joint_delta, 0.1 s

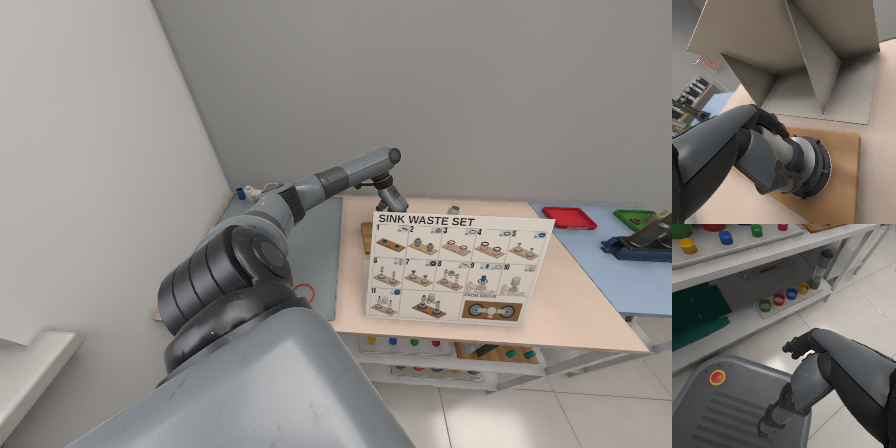R joints -14 13 -33 52 -148 16 -162, 190 -65 478, -37 37 -85, 90 -9 -43, 96, tips 17 -13 122, 29 106 123, 6 107 125, -18 107 121. L joints 30 57 -19 71 96 -84 -77, 570 401 903, 0 1 -100, -19 98 1, 55, tips 17 -11 124, 27 -82 125, 6 -82 125, -13 -40 61. Torso joints 709. Base. Head 54 46. Camera 97 66 1465, 41 56 -72, 81 -59 0

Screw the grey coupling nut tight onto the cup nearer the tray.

R502500499497502499499500t500500500i500500500m500500500r500500500 L377545540654441681781502t500500500i501499500m500499500r500500505 B500500500 E499500
